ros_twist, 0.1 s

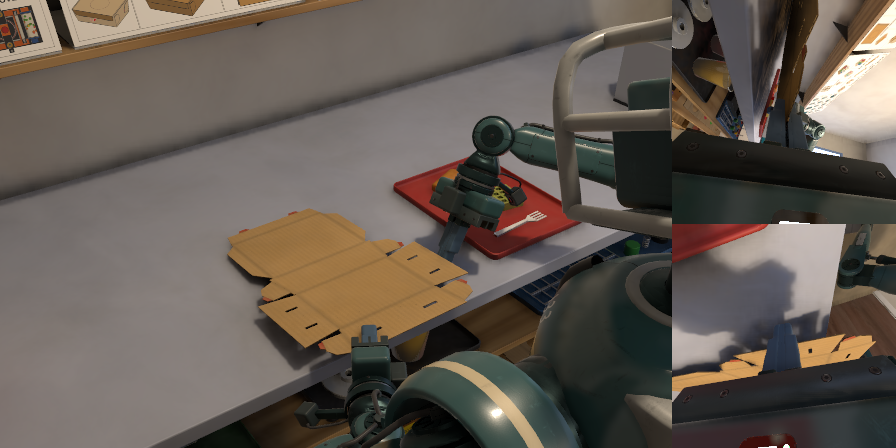R 513 -174 30, -10 49 -87, -99 2 12, 0. L 420 43 45, 82 -57 -7, 9 1 100, 1. Base. Camera -258 570 789, 69 -48 -55, -57 -82 0

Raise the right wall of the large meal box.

right_twist: {linear: {x: 0.009, y: 0.043, z: 0.101}, angular: {x: 0.00, y: 0.00, z: 0.00}}
right_gripper: {position: 0.000}
left_twist: {linear: {x: 0.000, y: 0.000, z: 0.000}, angular: {x: 0.00, y: 0.00, z: 0.00}}
left_gripper: {position: 0.000}
cmd_vel: {linear: {x: 0.000, y: 0.000}, angular: {z: 0.00}}
